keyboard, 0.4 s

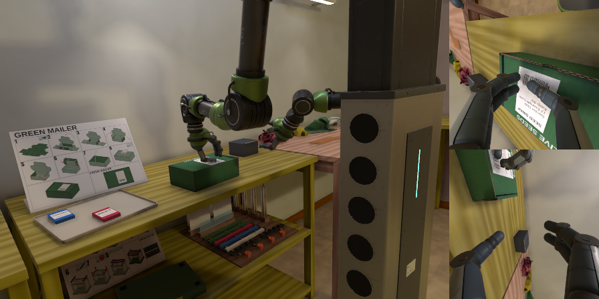R 127 203 1162, -68 27 68, -19 -96 19, 65, tips 0 -42 145, 12 40 146, -12 40 147. L -55 273 1140, 45 77 46, -55 64 -54, 11, tips 0 13 145, 12 -15 147, -12 -15 147. Base. Camera 373, -1 21 98, 100 7 0

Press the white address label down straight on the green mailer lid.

L> f3 s1 z8 thumb 0 7 2
